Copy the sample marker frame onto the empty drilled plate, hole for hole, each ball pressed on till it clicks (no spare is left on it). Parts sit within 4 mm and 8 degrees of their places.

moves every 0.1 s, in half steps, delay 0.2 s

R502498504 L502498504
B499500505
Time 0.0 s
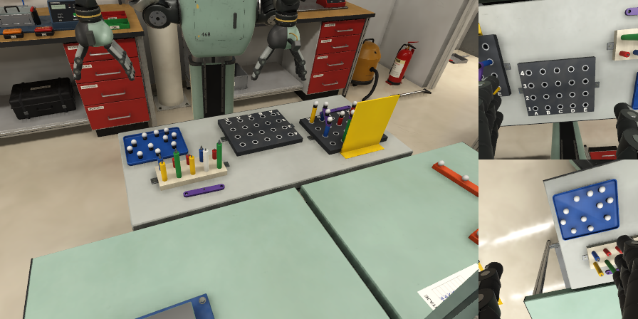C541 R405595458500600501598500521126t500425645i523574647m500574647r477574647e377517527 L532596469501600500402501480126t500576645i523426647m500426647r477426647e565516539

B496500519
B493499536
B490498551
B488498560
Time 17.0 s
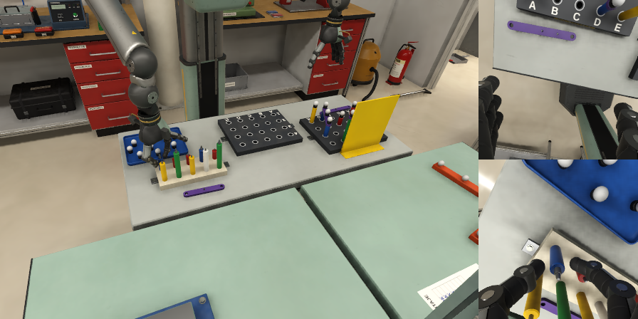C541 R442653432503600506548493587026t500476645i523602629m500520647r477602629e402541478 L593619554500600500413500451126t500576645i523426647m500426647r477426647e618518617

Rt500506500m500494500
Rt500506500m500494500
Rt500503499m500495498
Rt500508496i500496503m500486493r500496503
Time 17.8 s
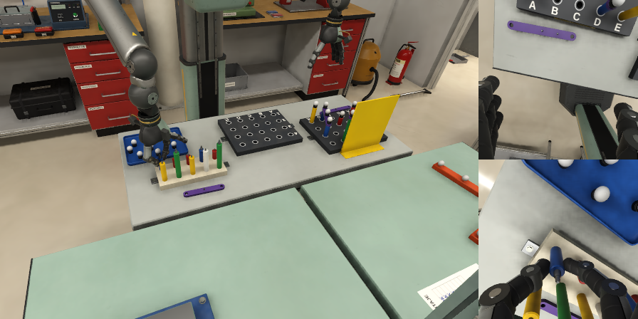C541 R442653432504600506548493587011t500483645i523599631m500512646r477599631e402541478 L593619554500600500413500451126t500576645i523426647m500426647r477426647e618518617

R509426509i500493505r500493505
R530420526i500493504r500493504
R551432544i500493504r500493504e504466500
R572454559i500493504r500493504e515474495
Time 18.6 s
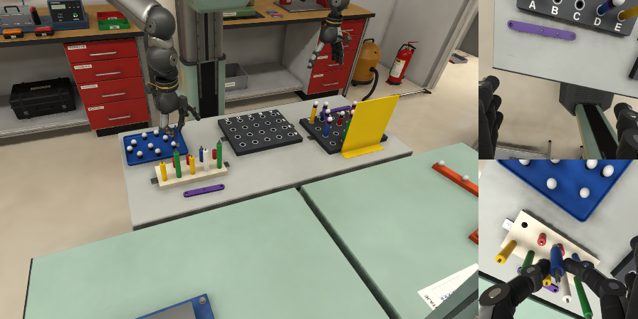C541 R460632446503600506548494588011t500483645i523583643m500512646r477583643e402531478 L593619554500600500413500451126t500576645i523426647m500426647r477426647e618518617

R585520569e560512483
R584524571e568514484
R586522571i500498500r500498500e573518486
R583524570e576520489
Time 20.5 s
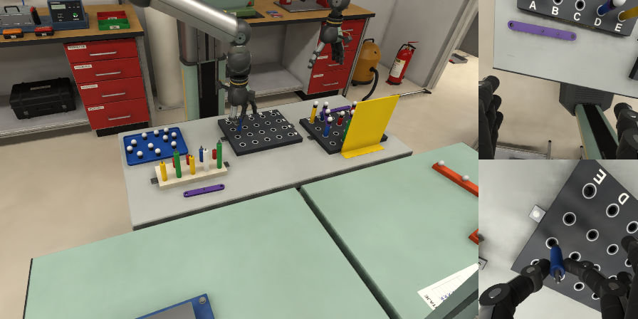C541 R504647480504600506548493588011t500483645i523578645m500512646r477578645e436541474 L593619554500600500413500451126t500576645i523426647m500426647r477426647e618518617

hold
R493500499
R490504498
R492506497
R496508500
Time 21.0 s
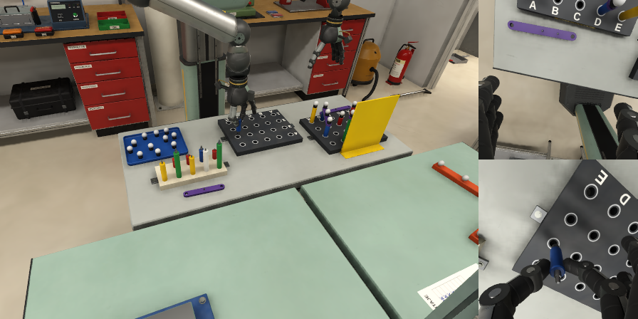C541 R503647480504600506548493588011t500483645i523578645m500512646r477578645e435541473 L593619554500600500413500451126t500576645i523426647m500426647r477426647e618518617

R498514501
R498522501
R498524501
R498522501
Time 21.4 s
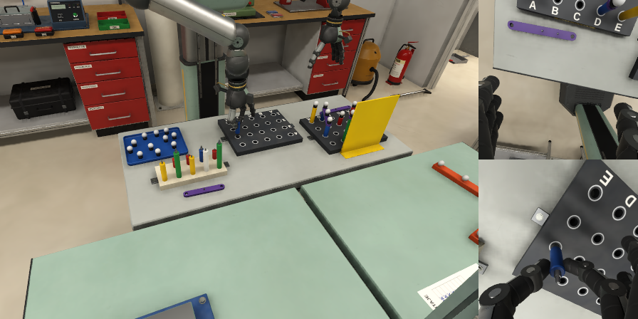C541 R503650480504600506548493588011t500483645i523578645m500512646r477578645e435543474 L593619554500600500413500451126t500576645i523426647m500426647r477426647e618518617

R498514501
R498504501
hold
R496500502
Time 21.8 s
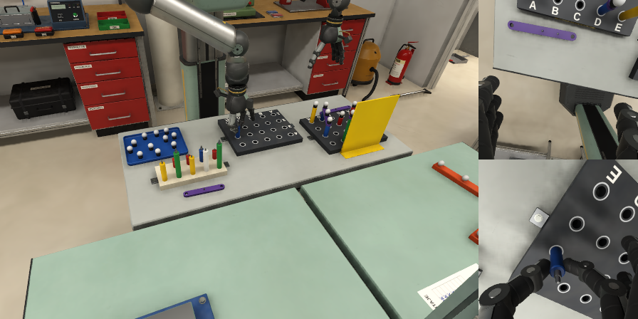C541 R503654479504600506548493588011t500484644i523578645m500512646r477578645e436546474 L593619554500600500413500451126t500576645i523426647m500426647r477426647e618518617

Rt500512495m500482492
Rt500504499m500494498
R496498502t500499500m500501500
hold
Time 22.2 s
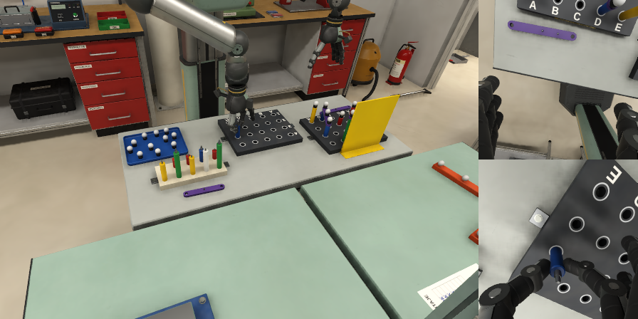C541 R503654480504600506548493588011t500484644i523578645m500512646r477578645e436546474 L593619554500600500413500451126t500576645i523426647m500426647r477426647e618518617

Rt500499500
Rt500499500m500500499
Rt500497500i500503499m500503500r500503499
Rt500492500i500510495m500509500r500510495
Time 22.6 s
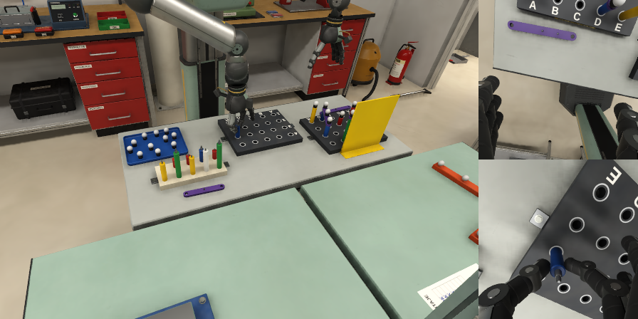C541 R503654480504600506548493588015t500482645i523578645m500514647r477578645e436546474 L593619554500600500413500451126t500576645i523426647m500426647r477426647e618518617

Rt500488500i500514493m500512500r500514493
R498496501t500491500i500514492r500514492
R498490501t500495500i500513492m500506500r500513492
R498478501i500511491r500511491
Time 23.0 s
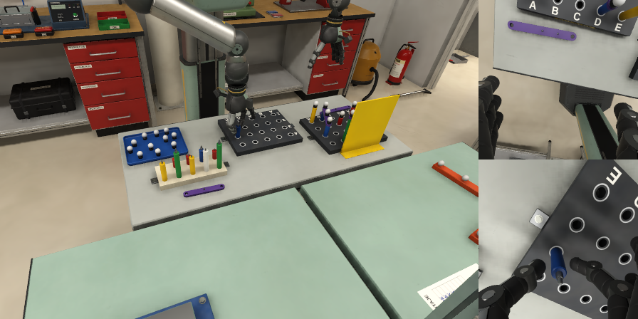C541 R503654480504600506548493588031t500474645i523588640m500523646r477588640e436546474 L593619554500600500413500451126t500576645i523426647m500426647r477426647e618518617

R497466499i500508493r500508493
R487454486i500504496r500504496e488468497
R473448471
R453458447500502500500
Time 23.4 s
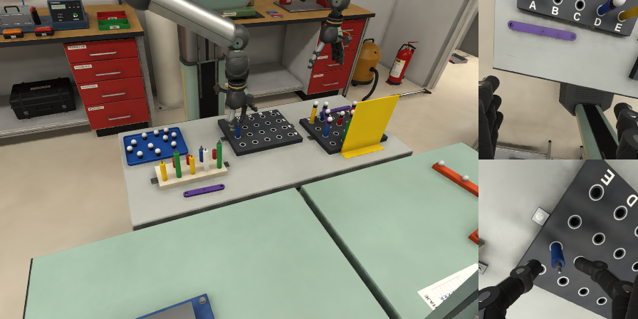C541 R503648479504600506548493588038t500471645i523598633m500527646r477598633e435543474 L593619554500600500413500451126t500576645i523426647m500426647r477426647e618518617

R436472428501506502500
R430482420501508502500
R431488417500510500500
R428498416498510501500e461494502
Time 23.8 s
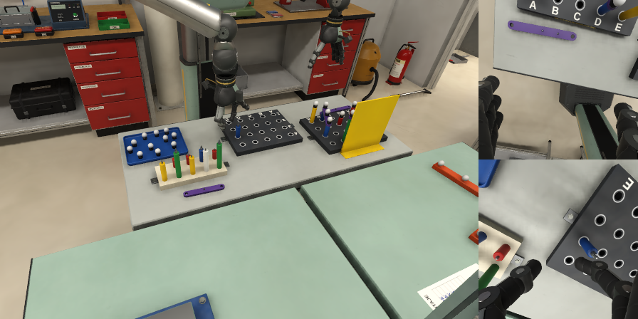C541 R490640464503600506551493586038t500471645i523598633m500527646r477598633e422536474 L593619554500600500413500451126t500576645i523426647m500426647r477426647e618518617

R430506420498510501500e472494502
R445520438498510501500
R460532452498510501500
R477532475500508500500
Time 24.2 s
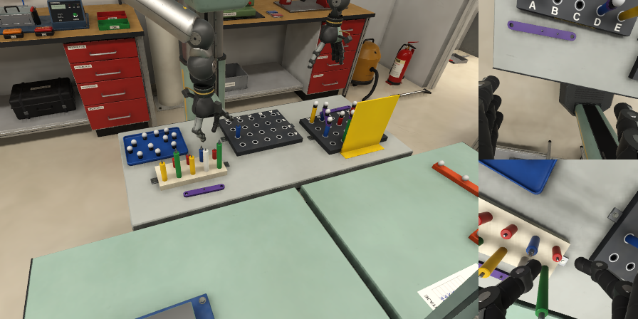C541 R477641449504600506557493582038t500471645i523598633m500527646r477598633e416535474 L593619554500600500413500451126t500576645i523426647m500426647r477426647e618518617

R492524493500506500500
R498512501498504501500
hold
hold
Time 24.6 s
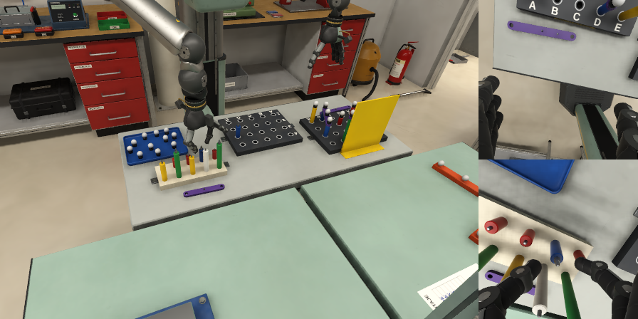C541 R473647444504600506561493579038t500471645i523598633m500527646r477598633e416539474 L593619554500600500413500451126t500576645i523426647m500426647r477426647e618518617

hold
hold
hold
hold
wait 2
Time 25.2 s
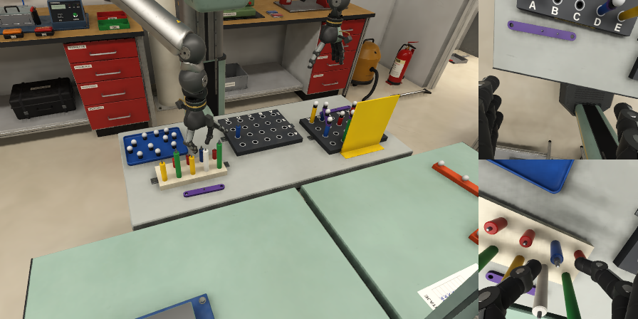C541 R473647444504600505562494579038t500471645i523598633m500527646r477598633e415539475 L593619554500600500413500451126t500576645i523426647m500426647r477426647e618518617

R499516503t500504500i500505496m500497500r500505496
R501532502t500505500m500496500
R499530503t500505500m500495500
R501518502t500505500m500496500
Rt500505500m500496500
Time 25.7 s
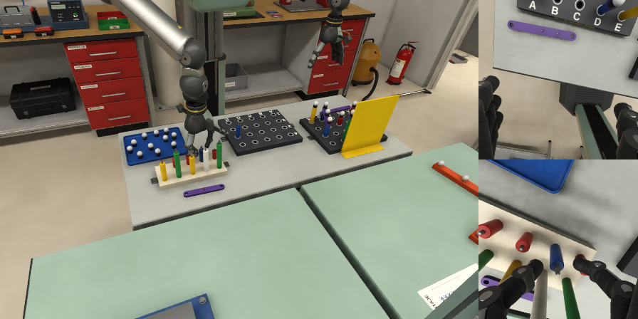C541 R474652444504600505562494579032t500474645i523600631m500524646r477600631e417541474 L593619554500600500413500451126t500576645i523426647m500426647r477426647e618518617

Rt500505500m500496500
Rt500505500m500496500
Rt500505500m500496500
Rt500505500m500496500
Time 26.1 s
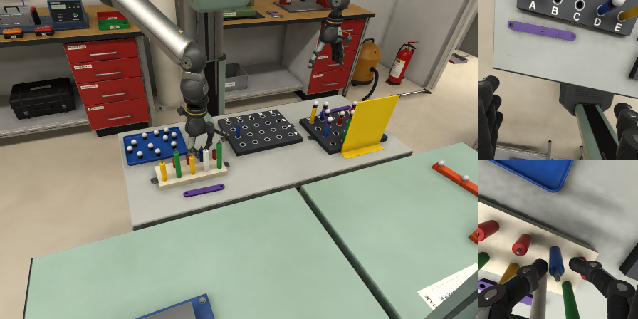C541 R474653444504600505561494579022t500479645i523602630m500519646r477602630e417542474 L593619554500600500413500451126t500576645i523426647m500426647r477426647e618518617

Rt500505500m500496500
Rt500505500m500496500
R498496501t500502499m500496499
R499486503t500508497i500499501m500487495r500499501
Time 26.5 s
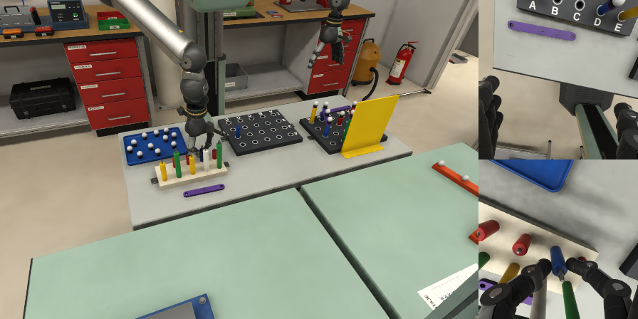C541 R474653444504600505562494579015t500484645i523602630m500516647r477602630e417542474 L593619554500600500413500451126t500576645i523426647m500426647r477426647e618518617

R499470503t500513494i500495504m500478490r500495504
R500448504t500515493i500492506m500477489r500492506
R504436514t500516493i500493506m500477489r500493506
R516440539500504500500i500494505r500494505
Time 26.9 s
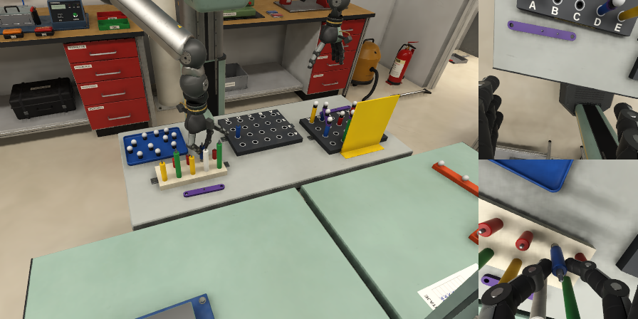C541 R474649444504600505562494579011t500485645i523599633m500514646r477599633e416541474 L593619554500600500413500451126t500576645i523426647m500426647r477426647e618518617

R530452565502506499500i500493504r500493504e500476500 Le500502496
R540472581502510499500
R542488586501512502500
R543500588501512502500
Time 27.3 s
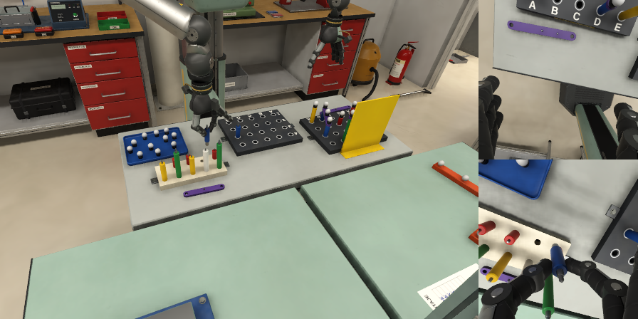C541 R479638454504600505564493577011t500486645i523590639m500514646r477590639e413535475 L593619554500600500413500451126t500576645i523426647m500426647r477426647e618518617

R543506588502512499500
R541510589502514499500
R541512589502514499500e546514494
R542512591502512499500
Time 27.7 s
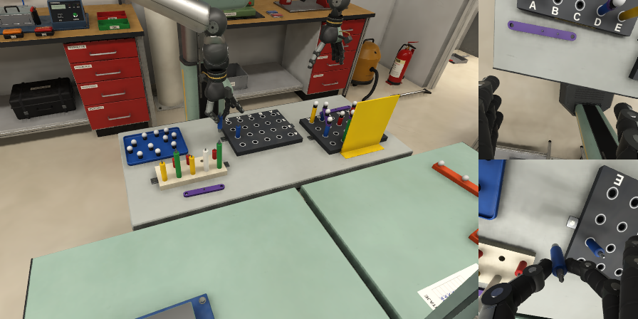C541 R488638472504600505571494570011t500486645i523583643m500514646r477583643e417536474 L593619554500600500413500451126t500576645i523426647m500426647r477426647e618518617

R541512589502512499500
R543514588502512499500
R540516583500512500500
R534516574500512500500
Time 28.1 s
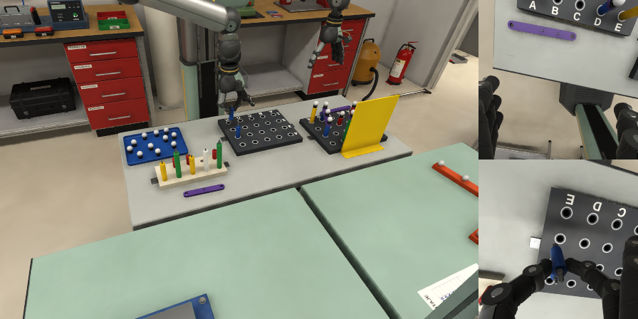C541 R499642494505600505578494562011t500486645i523583644m500514646r477583644e430541473 L593619554500600500413500451126t500576645i523426647m500426647r477426647e618518617

R526516561502512499500e549518506
R517516541502512499500
R506512523500508500500
R500506509499504498500
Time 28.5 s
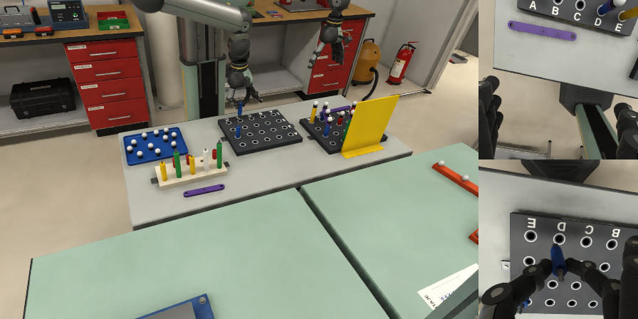C541 R506646507505600504584494555011t500486645i523583644m500514646r477583644e441546474 L593620554500600500413500451126t500576645i523426647m500426647r477426647e618518617

hold
hold
R498498501
R498500501
